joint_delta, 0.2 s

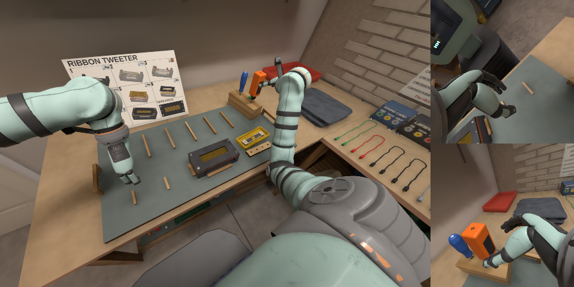R joints 32 29 39 111 36 -107 113, 516 -563 215, 83 6 -56, 1 -100 -9, 71, tips 13 -2 105, 17 81 106, 3 81 106. L joints 99 38 -80 95 153 -109 -69, 412 37 137, 24 0 -97, 97 0 24, 37, tips 13 -15 104, 18 -64 105, 3 -65 106. Torso joints 235. Base. Camera 133 -44 515, 52 -37 -77, -51 -86 7

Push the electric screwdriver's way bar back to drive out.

R516504515515524454503501t500499500i500501500m500500500 L499499500499499500499500t500501501 T501 B500500500
